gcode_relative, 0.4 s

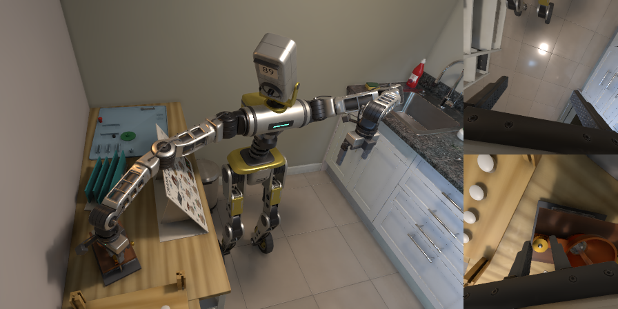R 356 -710 123, 0 0 -100, -80 -60 0, 31. L 365 172 343, 0 0 -100, 0 100 0, 110. Base. Camera 946 -612 1047, -68 33 -66, 36 93 8

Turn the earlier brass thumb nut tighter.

T1 G91 G1 X0.0 Y0.0 Z0.0 A0.1 B0.0 C-1.8 S15.1
